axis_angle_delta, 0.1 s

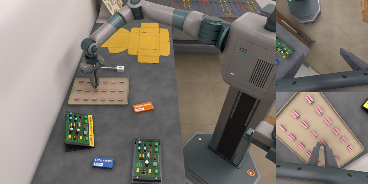R 437 -706 54, 1 0 -100, 99 -12 1, 17. L 559 225 362, 0 0 -100, 0 100 0, 128. Base. Camera 1044 204 992, -53 -50 -68, -69 73 1

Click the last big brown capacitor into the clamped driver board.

right position: 0.5 1.5 5.3; rotation: 0.02 0.03 -1.00 3.0; gripper: 0.0
left position: 0.0 0.0 0.0; rotation: -0.62 -0.78 -0.12 0.1
base: 0.0 0.0 0.0
